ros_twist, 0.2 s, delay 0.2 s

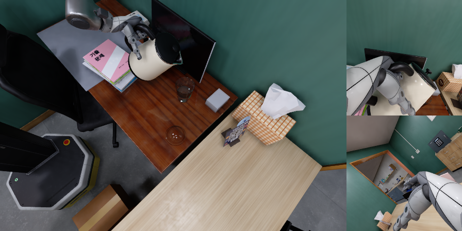R 681 -31 375, -9 99 -5, 99 9 11, 104, tips 9 -10 133, 25 112 135, 7 113 135, -11 113 131. L 277 843 311, 66 19 -73, 29 -96 1, 39, tips 9 10 133, 22 -47 71, 4 -43 67, -11 -41 62. Camera 696 566 780, -28 28 -92, 69 72 1

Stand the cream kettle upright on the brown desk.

right_twist: {linear: {x: 0.000, y: 0.000, z: 0.000}, angular: {x: 0.00, y: 0.00, z: 0.00}}
right_gripper: {position: 0.104}
right_thumb: {thumb_x: 0.000, thumb_y: 0.000, thumb_z: 0.000}
right_index: {index_x: 0.000, index_y: 0.000, index_z: 0.000}
right_middle: {middle_x: 0.000, middle_y: 0.000, middle_z: 0.000}
right_ring: {ring_x: 0.000, ring_y: 0.000, ring_z: 0.000}
left_twist: {linear: {x: -0.035, y: -0.083, z: -0.043}, angular: {x: 0.23, y: -0.68, z: -0.08}}
left_gripper: {position: 0.038}
left_thumb: {thumb_x: 0.000, thumb_y: 0.000, thumb_z: 0.000}
left_index: {index_x: 0.004, index_y: 0.003, index_z: -0.019}
left_middle: {middle_x: 0.009, middle_y: -0.010, middle_z: 0.004}
left_ring: {ring_x: 0.005, ring_y: -0.004, ring_z: 0.011}
